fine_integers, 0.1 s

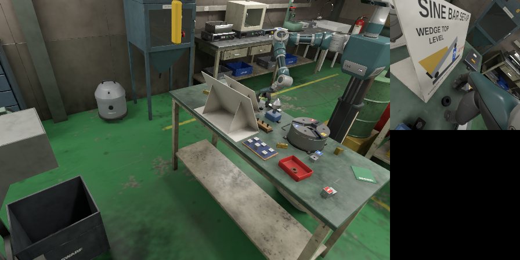R 455 -286 873, -1 0 -100, 22 -97 0, 58, tips 15 10 124, 24 82 125, 6 84 125, -10 41 65, -21 39 60. Base. Camera 1586 724 1618, -42 -70 -58, -88 47 6
45466,-28647,87337,-31201,-3532,87,5769,1534,1022,12437,2376,8222,12521,648,8362,12513,-975,4068,6537,-2109,3916,5964,0,0,0

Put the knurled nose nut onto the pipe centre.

45535,-28603,85161,-31204,-3537,69,5029,1534,1422,12437,2376,7822,12521,648,7862,12513,-978,4072,6518,-2159,3916,5992,2,0,1
